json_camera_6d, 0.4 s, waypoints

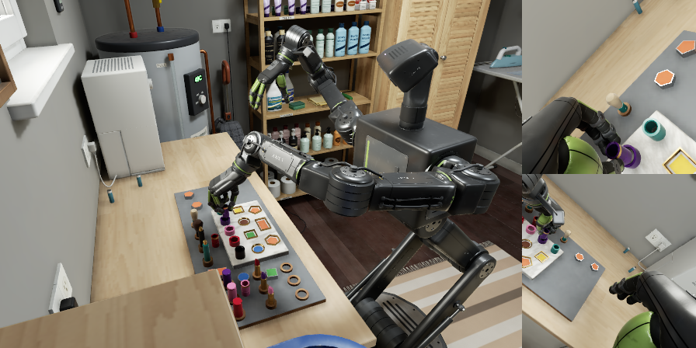R 36 -239 1190, 3 87 50, -91 23 -35, 96, tips 15 -12 123, 21 106 124, 4 106 125, -13 107 122, -28 104 102. L -105 98 1032, 4 87 49, 99 -9 10, 11, tips 15 -33 124, 23 -61 125, 7 -57 125, -10 -43 56, -22 -42 51. Camera 674, -3 -87 -49
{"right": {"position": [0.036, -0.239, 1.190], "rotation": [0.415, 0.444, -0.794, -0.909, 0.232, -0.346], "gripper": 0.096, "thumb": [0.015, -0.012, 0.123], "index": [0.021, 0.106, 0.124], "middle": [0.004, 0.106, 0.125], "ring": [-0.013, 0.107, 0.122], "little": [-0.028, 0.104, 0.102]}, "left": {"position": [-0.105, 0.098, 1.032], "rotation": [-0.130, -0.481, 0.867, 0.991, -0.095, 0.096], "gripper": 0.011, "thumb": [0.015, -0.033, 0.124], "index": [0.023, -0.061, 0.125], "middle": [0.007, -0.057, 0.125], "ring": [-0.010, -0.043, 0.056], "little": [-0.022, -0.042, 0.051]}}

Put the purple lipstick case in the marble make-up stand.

{"right": {"position": [0.036, -0.239, 1.190], "rotation": [0.414, 0.444, -0.795, -0.910, 0.232, -0.344], "gripper": 0.096, "thumb": [0.015, -0.012, 0.123], "index": [0.021, 0.106, 0.124], "middle": [0.004, 0.106, 0.125], "ring": [-0.013, 0.107, 0.122], "little": [-0.028, 0.104, 0.102]}, "left": {"position": [-0.106, 0.104, 1.033], "rotation": [-0.132, -0.510, 0.850, 0.991, -0.074, 0.110], "gripper": 0.000, "thumb": [0.017, -0.050, 0.119], "index": [0.022, -0.051, 0.122], "middle": [0.006, -0.051, 0.122], "ring": [-0.010, -0.043, 0.055], "little": [-0.021, -0.041, 0.051]}}
